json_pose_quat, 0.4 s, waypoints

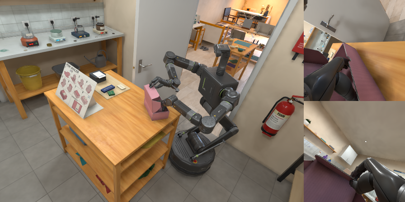R 586 -59 1075, 89 3 -46, 46 1 89, 0, tips 15 36 123, 23 48 125, 5 48 124, -10 42 56, -22 42 51. L 512 0 866, 27 -3 -96, -1 100 -3, 96, tips 16 11 122, 21 -100 126, 4 -106 125, -12 -107 122, -28 -103 103. Base. Camera 1000 1013 1807, -30 -74 -60, -95 30 11
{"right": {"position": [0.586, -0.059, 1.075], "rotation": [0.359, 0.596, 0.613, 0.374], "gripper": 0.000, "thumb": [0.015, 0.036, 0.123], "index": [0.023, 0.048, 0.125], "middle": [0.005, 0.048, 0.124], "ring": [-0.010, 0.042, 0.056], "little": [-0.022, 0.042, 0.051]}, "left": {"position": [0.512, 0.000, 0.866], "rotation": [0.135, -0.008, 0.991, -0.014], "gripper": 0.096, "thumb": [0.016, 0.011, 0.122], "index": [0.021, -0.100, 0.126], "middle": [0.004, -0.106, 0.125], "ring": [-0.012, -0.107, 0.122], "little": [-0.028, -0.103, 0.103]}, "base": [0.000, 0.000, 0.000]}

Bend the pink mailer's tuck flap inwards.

{"right": {"position": [0.591, -0.060, 1.084], "rotation": [0.311, 0.623, 0.640, 0.325], "thumb": [0.019, 0.063, 0.110], "index": [0.019, 0.033, 0.117], "middle": [0.005, 0.034, 0.116]}, "left": {"position": [0.510, 0.002, 0.855], "rotation": [0.130, -0.005, 0.991, -0.009], "gripper": 0.084, "thumb": [0.020, 0.007, 0.123], "index": [0.024, -0.089, 0.128], "little": [-0.028, -0.104, 0.103]}}
